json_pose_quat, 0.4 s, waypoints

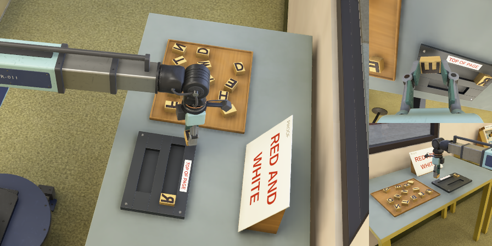R 710 53 80, 0 1 -100, 34 -94 0, 41. Camera 770 -988 1439, -5 62 -78, 99 15 6
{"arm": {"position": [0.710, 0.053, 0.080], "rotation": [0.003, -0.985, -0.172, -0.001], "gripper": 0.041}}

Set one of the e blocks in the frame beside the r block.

{"arm": {"position": [0.695, -0.025, 0.078], "rotation": [0.000, -0.885, -0.465, 0.002], "gripper": 0.026}}
